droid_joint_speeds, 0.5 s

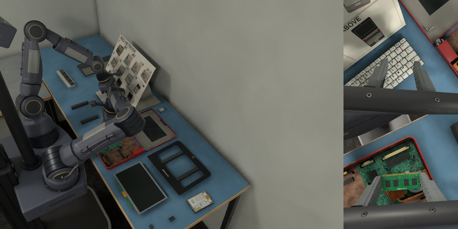R joints 8 54 53 105 -39 71 -93, 332 6 76, -34 12 -93, 33 94 0, 66. L joints 6 23 10 110 -19 34 -27, 475 169 99, 25 -23 -94, -68 -74 0, 44. Torso joints 480. Base. Camera -8 -1016 1160, 44 58 -68, 83 -56 5

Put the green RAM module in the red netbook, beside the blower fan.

[-0.18, 0.19, -0.03, 0.12, -0.17, 0.01, -0.23, 0.45, 0.00, 0.00, 0.00, 0.00, 0.00, 0.00, 0.00, 0.60, 0.000, 0.000, 0.000, 0.000]
